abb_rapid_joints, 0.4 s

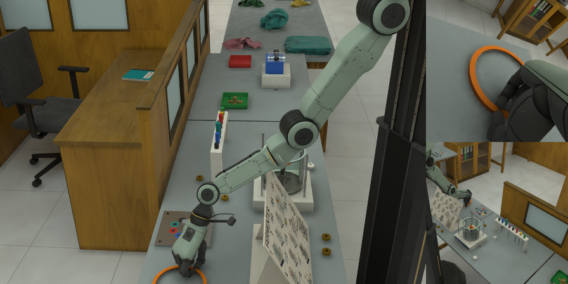R joints 13 27 34 32 -40 -61, 653 -48 -4, -7 -4 -100, 89 45 -8, 0, tips 22 45 127, 25 67 128, 8 52 81, -14 49 72. Torso joints 838. Base. Camera 1033 1111 1151, -32 -81 -49, -92 38 -3
MoveAbsJ [13.0,27.3,34.4,32.2,-40.1,-60.8], vmax, fine, tool0;
g_MoveTo 0.0;
Set_thumb [22.0,45.5,127.3];
Set_index [25.0,67.2,127.8];
Set_middle [8.0,52.3,81.0];
Set_ring [-13.5,49.1,71.8];
Set_torso [837.8];
Set_base [0.0,0.0,0.0];

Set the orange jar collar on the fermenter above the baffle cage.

MoveAbsJ [13.0,23.5,44.4,28.3,-45.6,-55.7], vmax, fine, tool0;
g_MoveTo 0.5;
Set_thumb [23.9,57.1,121.8];
Set_index [26.8,55.8,123.0];
Set_middle [8.1,53.3,76.5];
Set_ring [-13.5,50.1,68.6];
Set_base [0.1,0.0,0.0];
